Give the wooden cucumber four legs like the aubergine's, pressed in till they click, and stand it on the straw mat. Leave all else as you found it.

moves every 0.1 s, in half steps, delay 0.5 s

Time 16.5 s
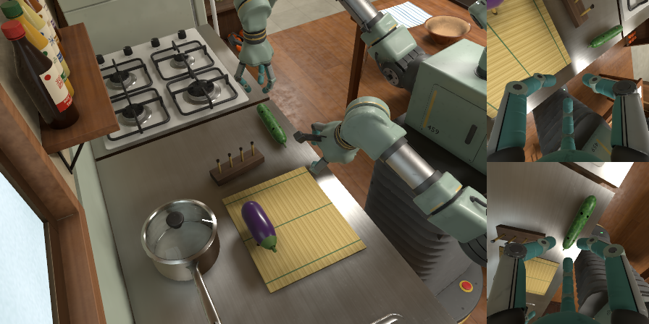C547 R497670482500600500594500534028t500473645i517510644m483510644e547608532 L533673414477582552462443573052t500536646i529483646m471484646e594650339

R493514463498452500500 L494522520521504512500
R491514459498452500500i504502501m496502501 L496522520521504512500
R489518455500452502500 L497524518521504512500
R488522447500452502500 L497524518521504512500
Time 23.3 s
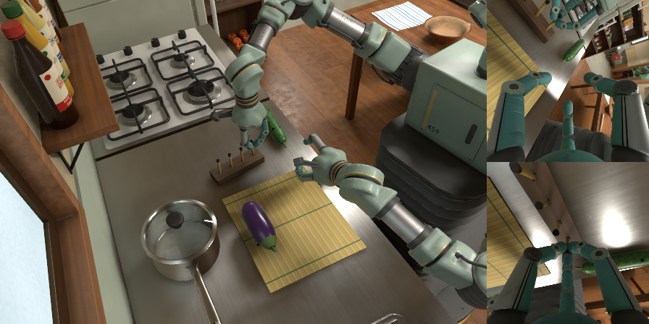C547 R490693452500600500541500591004t500489647i509504647m491504647e528616509 L528686426468547582483412544058t500537647i532481647m468482647e598676333

R554492556500552500500
R554494556502552500500
R554492556502552500500
R554494556502550500500
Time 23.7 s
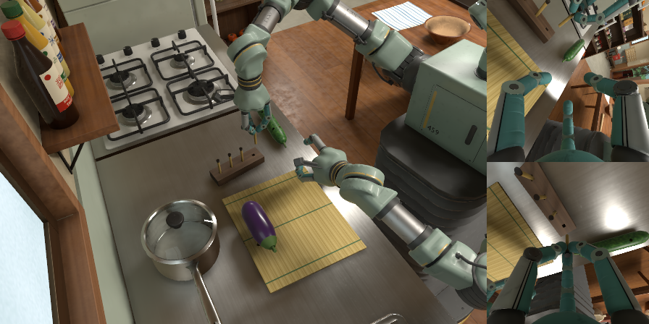C547 R495682457500600500555500583004t500489647i509504647m491504647e534613517 L529686426468547582483412544058t500537647i532481647m468482647e598676333

R552496554500548500500
R547510548500542500500
R537524537500534500500e509528541
R522524522
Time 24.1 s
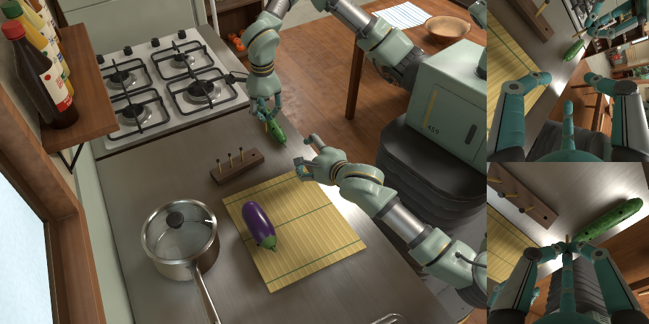C547 R503681466500600500577500564004t500489647i509504647m491504647e540612528 L528686426468547582483412544058t500537647i532481647m468482647e598677333

R513516509
hold
R504498498
hold
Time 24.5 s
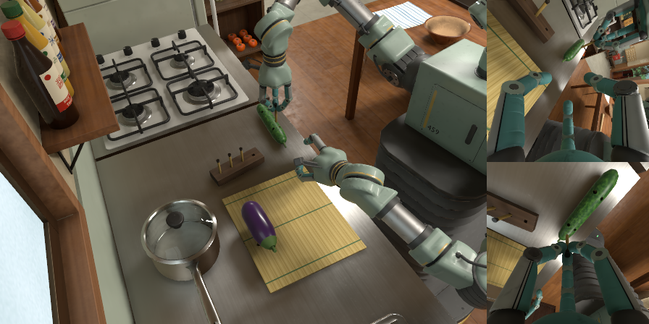C547 R511682475499600500591501541004t500489647i509504647m491504647e544615538 L529686426468547582483412544058t500537647i532481647m468482647e598677333

hold
hold
R500502502
R498506502
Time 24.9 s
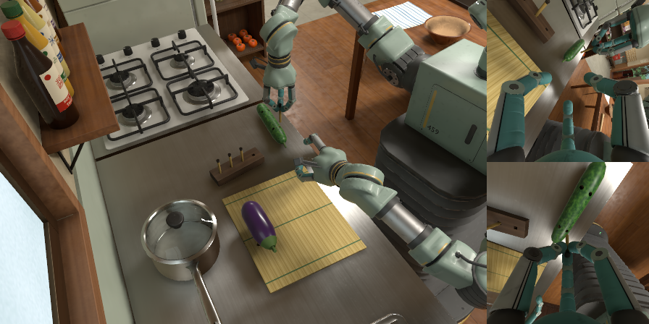C547 R512685477500600500593500536004t500489647i509504647m491504647e544617540 L528686426468547582483412544058t500537647i532481647m468482647e598677333

R498512502
R500514502
R502516500
R504516500
R504518500
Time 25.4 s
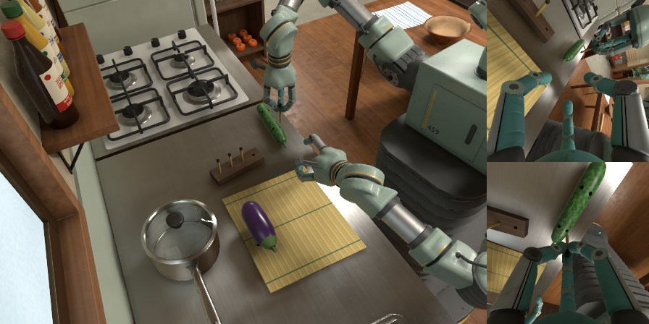C547 R512685477500600500593500536004t500489647i509504647m491504647e544617540 L528686426468547582483412544058t500537647i532481647m468482647e598677333

R504518500
R502520500500502500500
R502518500
R502514498
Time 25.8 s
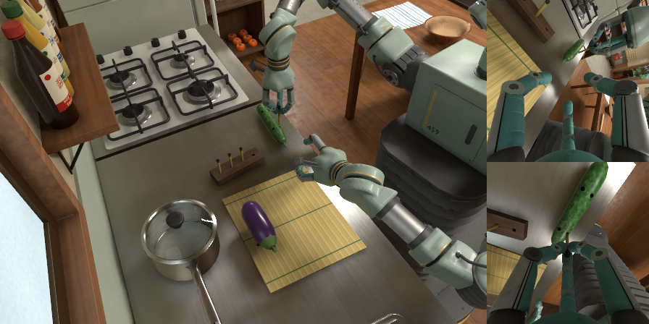C547 R512688477500600500593500536004t500489647i509504647m491504647e543618540 L528686426468547582483412544058t500537647i532481647m468482647e598677333

R504510498
hold
R504500500
hold
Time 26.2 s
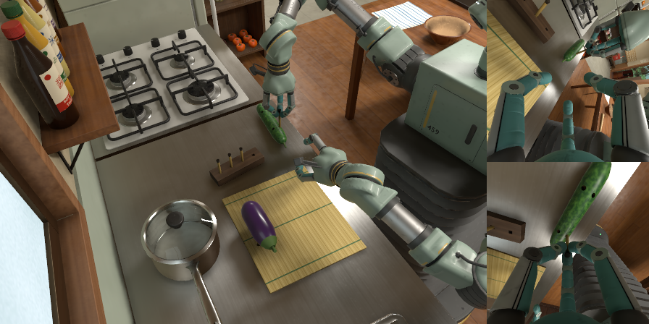C547 R512691477500600500593500536004t500489647i509504647m491504647e542620540 L529686426468547582483412544058t500537647i532481647m468482647e598677333

hold
Rt500501500i498500499m502499499
Rt500499500i499500500m501500500
Rt500498500i501501500m499501500
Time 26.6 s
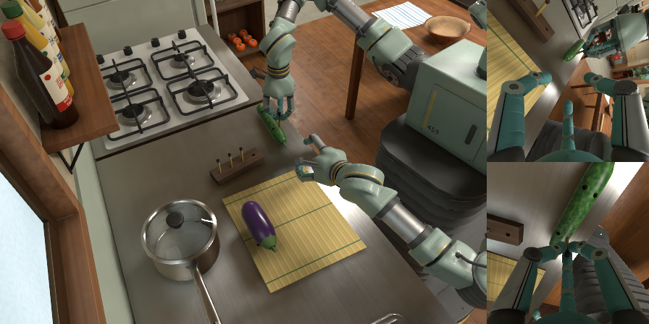C547 R512693477500600500594500535004t500489647i509504647m491504647e541621540 L528686426468547582483412544058t500537647i532481647m468482647e598677333

Rt500497500i503501500m497502500
Rt500496500i504502500m496502500
Rt500493500i508505500m493504500
Rt500487500i513508500m488507500
Rt500490500
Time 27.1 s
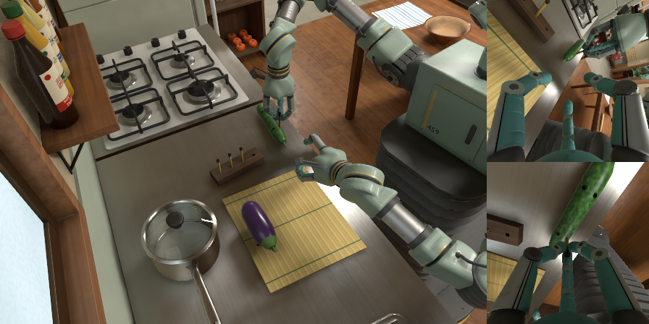C547 R512693477500600500594500535005t500488647i509504647m491504647e542621540 L528686426468547582483412544058t500537647i532481647m468482647e598677333

Rt500493499i507504499
Rt500498499
Rm499501500
hold
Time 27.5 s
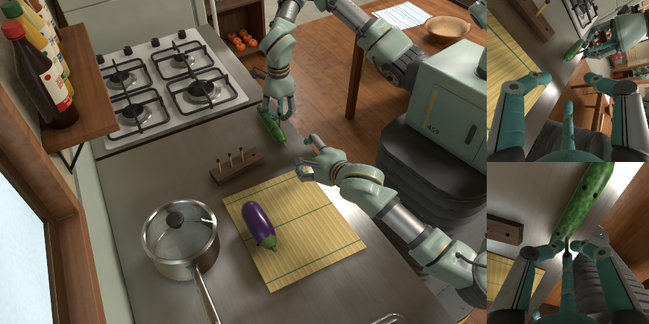C547 R512693477500600500594500535016t500483647i514507647m486507647e542621540 L528686426468547582483412544058t500537647i532481647m468482647e598677333

R498484498500498500500
R490458493
R473442480500490500500
R457440461500476500500
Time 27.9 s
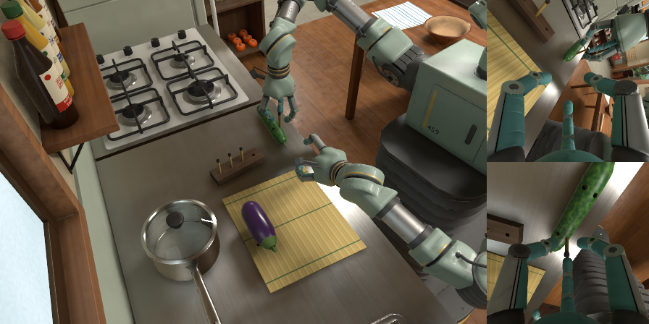C547 R512693477500600500594500535036t500474646i523512646m477513647e542621540 L528686426468547582483412544058t500537647i532481647m468482647e598677333

R446460446500464500500
R443480437500456500500
R443498435500452500500
R445506436500450502500e454504420
R445508436500450502500
